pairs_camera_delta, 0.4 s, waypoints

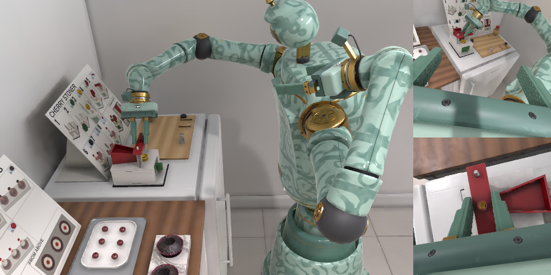R -215 9 1321, 3 100 -5, -100 3 8, 27. L 200 -127 897, -67 -2 74, 68 -43 59, 110. Base. Camera 831, -7 -85 -53

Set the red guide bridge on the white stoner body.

R: position x=+0 y=+1 z=+1 rotation rx=+0.2 ry=-0.1 rz=+0.2 grip=+11 | L: position x=+0 y=+0 z=+0 rotation rx=+0.0 ry=-0.1 rz=+0.0 | base forward=+0 left=+0 turn_left=-0.1
